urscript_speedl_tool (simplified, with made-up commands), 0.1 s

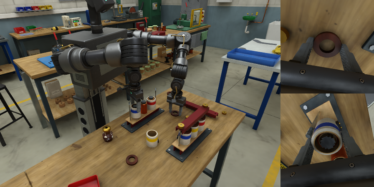R -45 577 850, 0 100 0, -52 0 86, 58. L 208 681 934, 0 100 0, -82 0 57, 57. Base. Camera 695, -2 49 87, 100 3 0

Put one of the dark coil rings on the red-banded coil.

right: speedl(in_tool([-0.002, -0.003, 0.026, 0.00, 0.00, 0.00]), a=5)
right: rq_move(152)
left: speedl(in_tool([0.000, 0.000, 0.000, 0.00, 0.00, 0.00]), a=5)
left: rq_move(155)
set_base([0.000, 0.000, 0.00])
